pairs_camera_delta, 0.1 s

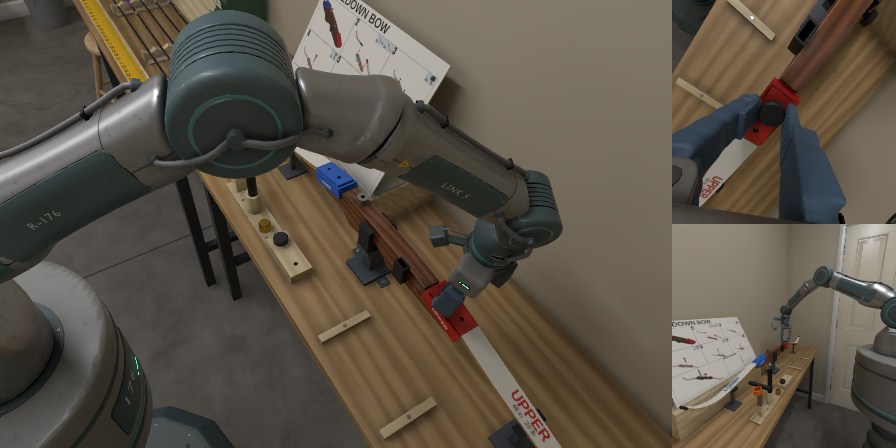R 195 107 812, -13 50 86, 60 -65 47, 30. Base. Camera 843, 3 -65 -76

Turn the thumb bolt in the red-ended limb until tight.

position x=+4 y=+4 z=-3 rotation rx=-4.2 ry=+14.4 rz=+24.4 grip=-29 | base forward=+0 left=+0 turn_left=+0.0
